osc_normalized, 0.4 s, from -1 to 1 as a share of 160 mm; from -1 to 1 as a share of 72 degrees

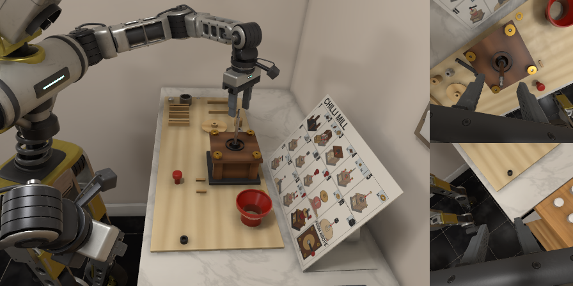R 397 -282 220, 5 50 -86, 100 -9 0, 42. L 518 233 237, 1 1 -100, -43 -90 -1, 52. Camera 647 -587 706, -19 79 -58, 96 27 6

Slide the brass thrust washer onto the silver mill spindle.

[0.000, 0.000, 0.000, 0.000, 0.000, 0.000, 0.24, -0.028, 0.127, 0.118, -0.090, -0.136, -0.141, 0.05]
